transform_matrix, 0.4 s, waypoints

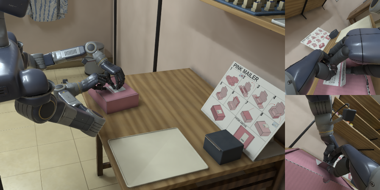R 511 157 888, 86 -8 -50, 50 -7 86, 21, tips 15 26 125, 24 62 125, 6 63 125, -10 40 66, -21 39 60. L 561 144 870, 13 -29 -95, -40 86 -31, 8, tips 16 -37 123, 21 -61 125, 4 -60 126, -12 -61 122, -28 -63 109. Base. Camera -91 -1077 1596, 49 72 -49, 84 -53 5
right matrix: 0.106 0.497 0.861 0.511 0.994 -0.072 -0.081 0.157 0.022 0.865 -0.502 0.888; gripper: 0.021; thumb: 0.015 0.026 0.125; index: 0.024 0.062 0.125; middle: 0.006 0.063 0.125; ring: -0.010 0.040 0.066; little: -0.021 0.039 0.060
left matrix: -0.909 -0.397 0.126 0.561 -0.416 0.863 -0.286 0.144 0.005 -0.312 -0.950 0.870; gripper: 0.008; thumb: 0.016 -0.037 0.123; index: 0.021 -0.061 0.125; middle: 0.004 -0.060 0.126; ring: -0.012 -0.061 0.122; little: -0.028 -0.063 0.109
base: 0.000 0.000 0.000

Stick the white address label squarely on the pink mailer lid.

right matrix: 0.104 0.495 0.862 0.492 0.994 -0.073 -0.077 0.159 0.025 0.866 -0.500 0.904; gripper: 0.009; thumb: 0.016 0.035 0.123; little: -0.021 0.040 0.059
left matrix: -0.907 -0.404 0.123 0.560 -0.422 0.861 -0.283 0.143 0.008 -0.308 -0.951 0.863; gripper: 0.021; thumb: 0.013 -0.024 0.126; index: 0.021 -0.060 0.126; middle: 0.004 -0.060 0.125
